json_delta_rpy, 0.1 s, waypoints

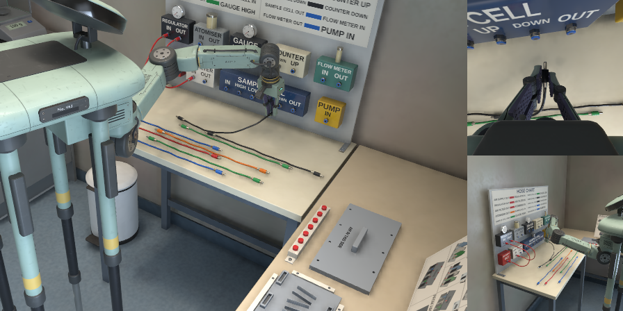R 854 -83 114, 29 5 -96, 13 -99 -2, 12. Base. Camera -470 -1130 984, 62 57 -54, 71 -70 8

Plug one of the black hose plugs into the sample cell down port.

{"arm": {"position": {"x": 4.0, "y": 7.4, "z": 4.2}, "rotation": {"roll": -0.3, "pitch": -0.4, "yaw": 6.0}, "grip": 0.00}, "base": {"forward": 0.1, "left": 0.0, "turn_left": 0.0}}
